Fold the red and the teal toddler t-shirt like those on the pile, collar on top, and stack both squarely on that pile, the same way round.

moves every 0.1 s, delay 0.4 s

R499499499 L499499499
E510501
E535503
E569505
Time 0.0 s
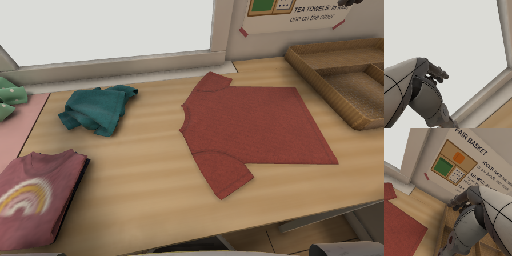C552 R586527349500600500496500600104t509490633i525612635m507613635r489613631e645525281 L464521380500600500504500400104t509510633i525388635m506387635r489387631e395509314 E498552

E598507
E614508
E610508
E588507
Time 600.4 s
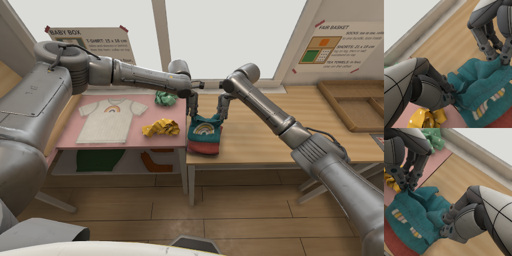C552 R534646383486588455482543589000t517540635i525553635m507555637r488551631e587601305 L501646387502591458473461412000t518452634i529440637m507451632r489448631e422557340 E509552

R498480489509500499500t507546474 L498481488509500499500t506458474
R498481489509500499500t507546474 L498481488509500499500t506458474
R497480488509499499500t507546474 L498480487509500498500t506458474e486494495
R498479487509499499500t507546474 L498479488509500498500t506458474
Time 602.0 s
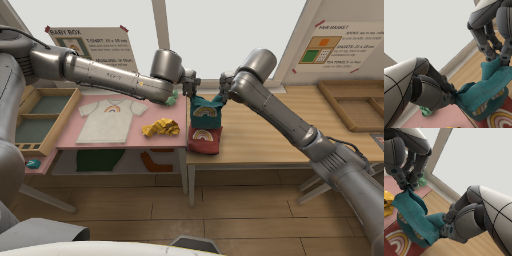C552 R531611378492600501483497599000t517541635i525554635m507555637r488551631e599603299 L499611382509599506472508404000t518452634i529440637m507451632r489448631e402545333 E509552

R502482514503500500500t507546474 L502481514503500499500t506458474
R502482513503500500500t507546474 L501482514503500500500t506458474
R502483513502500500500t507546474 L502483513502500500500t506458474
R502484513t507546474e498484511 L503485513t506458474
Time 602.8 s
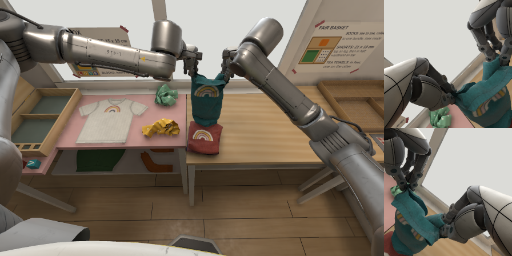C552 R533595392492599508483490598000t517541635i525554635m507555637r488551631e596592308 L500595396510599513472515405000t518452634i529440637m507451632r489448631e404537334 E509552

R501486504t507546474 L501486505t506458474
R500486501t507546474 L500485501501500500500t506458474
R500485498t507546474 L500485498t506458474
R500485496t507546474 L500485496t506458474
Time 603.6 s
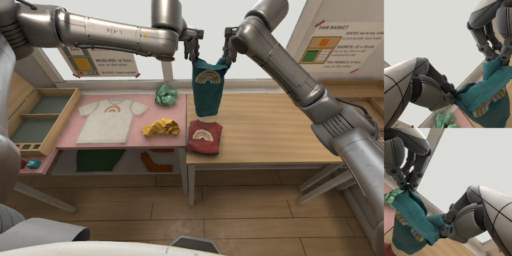C552 R533584399493599510483489598000t517541635i525554635m507555637r488551631e595582313 L501584403510598515472517406000t518452634i529440637m507451632r489448631e406530334 E509552

R499502490t507546474 L499502490t506458474
R499503490t507546474 L500503490t506458474
R499503492t507546474 L500503491t506458474
R500502494t507546474 L500503494t506458474
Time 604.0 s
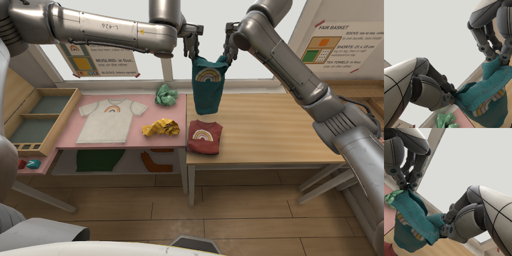C552 R533581397493599510483489598000t517541635i525554636m507555637r488551631e595581314 L500581401510598515472517406000t518452634i529440637m507451632r489448631e405528333 E509552

R500501496t507546474 Lt506458474
Rt507546474 Lt506458474
Rt507546474 Lt506458474
Rt507546474 Lt506458474
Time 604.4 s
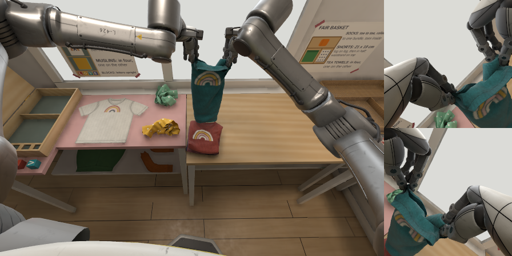C552 R533582393493599510483489598000t517541635i525554636m507555637r488551631e596583312 L500582397510598515472517406000t518452634i529440637m507451632r489448631e404529333 E509552

Rt507546474 Lt506458474
Rt507546474 Lt506458474
Rt507546474 Lt506458474
Rt507546474 Lt506458474
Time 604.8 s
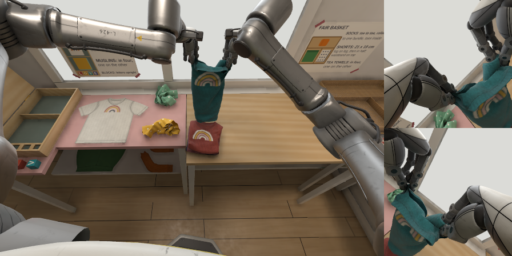C552 R533583393493599510483489598000t517541635i525554636m507555637r488551631e596583312 L500583397510598515472517406000t518452634i529440637m507451632r489448631e404530333 E509552

Rt507546474 Lt506458474
Rt507546474 Lt506458474
Rt507546474 Lt506458474
Rt507546474 Lt506458474
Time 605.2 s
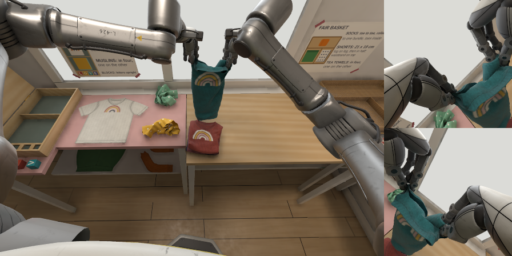C552 R533583393493599510483489598000t517541635i525554636m507555637r488551631e596583312 L500583397510598515472517406000t518452634i529440637m507451632r489448631e404530333 E509552

Rt507546474 Lt506458474
Rt507546474 Lt506458474
Rt507546474 Lt506458474
Rt507546474 Lt506458474
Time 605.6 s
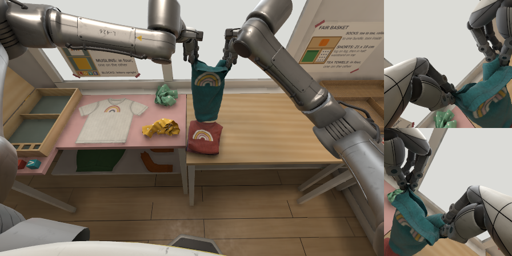C552 R533583393493599510483489598000t517541635i525554636m507555637r488551631e596583312 L500583397510598515472517406000t518452634i529440637m507451632r489448631e404530333 E509552

Rt507546474 Lt506458474
Rt507546474 Lt506458474
Rt507546474 Lt506458474
Rt507546474 Lt506458474
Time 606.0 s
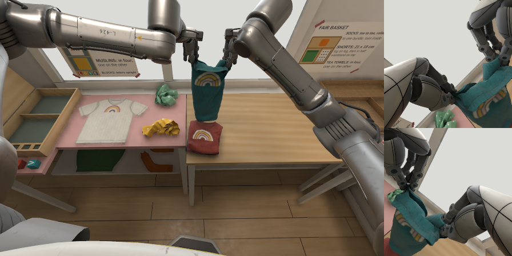C552 R533583393493599510483489598000t517541635i525554636m507555637r488551631e596583312 L500583397510598515472517406000t518452634i529440637m507451632r489448631e404530333 E509552

Rt507546474 Lt506458474
Rt507546474 Lt506458474
Rt507546474 Lt506458474
Rt507546474 Lt506458474
Rt507546474 Lt506458474
Rt507546474 Lt506458474
Rt507546474 Lt506458474
Rt507546474 Lt506458474
Rt507546474 Lt506458474
Rt507546474 Lt506458474
Rt507546474 Lt506458474
Rt507546474 Lt506458474
Rt507546474 Lt506458474
Rt507546474 Lt506458474
Rt507546474 Lt506458474
Rt507546474 Lt506458474
Rt507546474 Lt506458474
Rt507546474 Lt506458474
Rt507546474 Lt506458474
Rt507546474 Lt506458474
Rt507546474 Lt506458474
Rt507546474 Lt506458474
Rt507546474 Lt506458474
Rt507546474 Lt506458474
Rt507546474 Lt506458474
Rt507546474 Lt506458474
Rt507546474 Lt506458474
Rt507546474 Lt506458474
Rt507546474 Lt506458474
Rt507546474 Lt506458474
Rt507546474 Lt506458474
Rt507546474 Lt506458474
Rt507546474 Lt506458474
Rt507546474 Lt506458474
Rt507546474 Lt506458474
Rt507546474 Lt506458474
Rt507546474 Lt506458474
Rt507546474 Lt506458474
Rt507546474 Lt506458474
Rt507546474 L500499498t506458474
R500500498t507546474 L500500498t506458474
R500502498t507546474 L500502498t506458474
R500504498t507546474 L500504498t506458474
R501505498t507546474 L500505498t506458474e504503502
R501506498t507546474 L501506498t506458474e504502502
R500507497t507546474 L501506497t506458474
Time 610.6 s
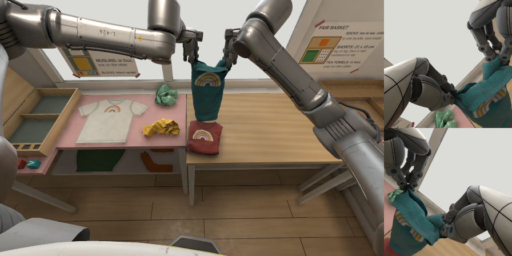C552 R533583393493599510483489598000t517541635i525554636m507555637r488551631e596583312 L500583397510598515472517406000t518452634i529440637m507451632r489448631e404530333 E509552

R500507497501500500500t507546474 L500506497t506458474
R500506497t507546474 L500506496501500500500t506458474
R500506496t507546474 L500506496t506458474
R500507495501500500500t507546474 L500507496501500500500t506458474
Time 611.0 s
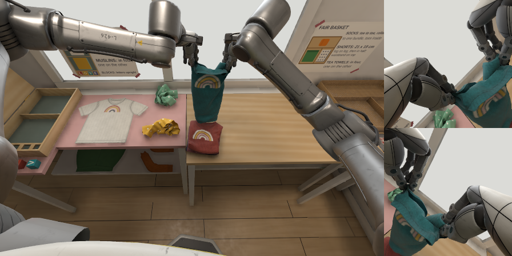C552 R533586393493599510483489598000t517541635i525554636m507555637r488551631e596585311 L500586397510598515472517406000t518452634i529440637m507451632r489448631e404530333 E509552

R500506495t507546474 L500506496t506458474
R500505495501500500500t507546474 L500506494501500500500t506458474
R500505492t507546474 L500505492t506458474
R499505489501500500500t507546474 L499505490501500500500t506458474
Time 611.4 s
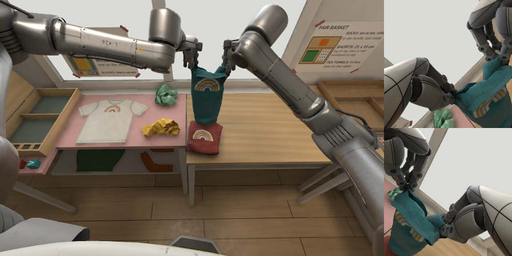C552 R533589392493599511483488598000t517541635i525554636m507555637r488551631e597587310 L500589396510598516472518406000t518452634i529440637m507451632r489448631e403533333 E509552

R499504488t507546474 L499504488t506458474
R499503487t507546474 L499504486t506458474
R499504486t507546474 L499504485501500500500t506458474
R499504485501500499500t507546474 L499504486t506458474
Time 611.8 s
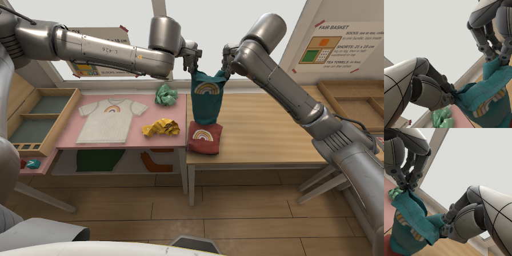C552 R532592389493599512483487598000t517541635i525554636m507555637r488551631e597590308 L500592393510598517472519406000t518452634i529440637m507451632r489448631e403535333 E509552

R499505486t507546474 L499505486t506458474
R499505487t507546474 L499505486500500500500t506458474e497502499
R499506486t507546474 L499505487t506458474e499503500
R499506486t507546474 L499506487t506458474e500504500
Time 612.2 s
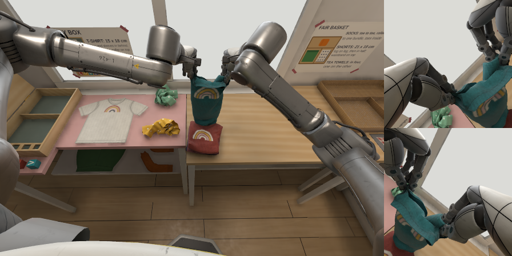C552 R532594384493599513484486598000t517541635i525554636m507555637r488551631e599594305 L499594388510598518472520406000t518452634i529440637m507451632r489448631e401537332 E509552

R499506486501500500500t507546474 L499506486501500500500t506458474
R499507486t507546474 L499507485t506458474
R499505486t507546474 L499505486t506458474
R499507486t507546474 L499507486t506458474
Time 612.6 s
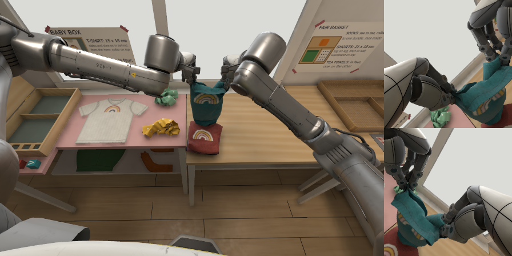C552 R531597379494599514483485597000t517541635i525554636m507555637r488551631e600598303 L499597383510598519472521406000t518452634i529440637m507451632r489448631e399540332 E509552

R499507487t507546474 L499508487t506458474
R499507487t507546474 L499508487500500500500t506458474
R499507487t507546474 L499507487t506458474
R499508487t507546474 L499508487t506458474
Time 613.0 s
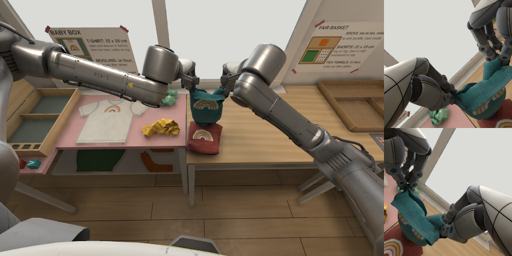C552 R531600373494599515483484597000t517541635i525554636m507555637r488551631e601601299 L498600377510598519472522406000t518452634i529440637m507451632r489448631e398541331 E509552

R499508488t507546474 L500508487t506458474
R499508488t507546474 L500508488t506458474
R499509488t507546474 L499509488t506458474e500507500
R499509488t507546474e505506492 L499509488t506458474e500506500
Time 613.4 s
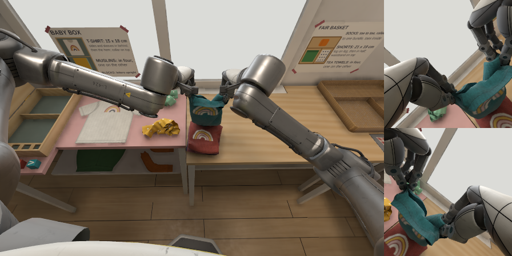C552 R530603368494599515483484597000t517541635i525554636m507555637r488551631e602604296 L497604372510598520472522406000t518452634i529440637m507451632r489448631e397545331 E509552

R499508488t507546474 L499508489t506458474e501508500
R499508488t507546474 L500508488t506458474e501508500
R500510489t507546474 L499510488t506458474e501508500
R499510490499499500500t507546474 L499510489499500500500t506458474
